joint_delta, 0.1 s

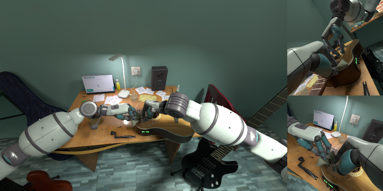R joints 66 48 -50 129 41 -69 63, 612 -52 135, -5 37 -93, 99 17 2, 0, tips 21 46 153, 24 70 155, 9 54 93. L joints 67 48 -53 109 104 -39 -48, 638 21 107, 8 -51 -86, -21 83 -51, 0, tips 19 -49 154, 31 -63 155, 7 -63 153. Torso joints 425. Base. Head -6 40. Camera 225 -8 638, 76 -8 -64, -10 -99 0

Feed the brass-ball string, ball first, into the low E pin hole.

R500500500500500500500501t500500500i500500500m500500500 L500500500500499500500500t506464484i498525488m500510495 B500500500 E500500
